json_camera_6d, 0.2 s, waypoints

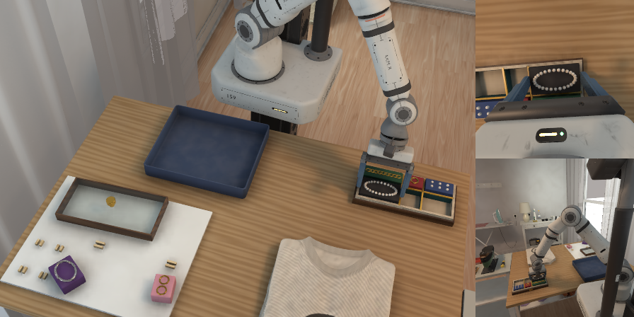R 376 74 1540, -11 88 46, -96 -22 19, 102. Base. Camera 1248, 0 -66 -75
{"arm": {"position": [0.376, 0.074, 1.540], "rotation": [-0.269, 0.422, -0.866, -0.956, -0.223, 0.188], "gripper": 0.102}, "base": [0.000, 0.000, 0.000]}

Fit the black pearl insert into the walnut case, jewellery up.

{"arm": {"position": [0.376, 0.074, 1.540], "rotation": [-0.269, 0.422, -0.866, -0.956, -0.224, 0.188], "gripper": 0.108}, "base": [0.000, 0.000, 0.000]}
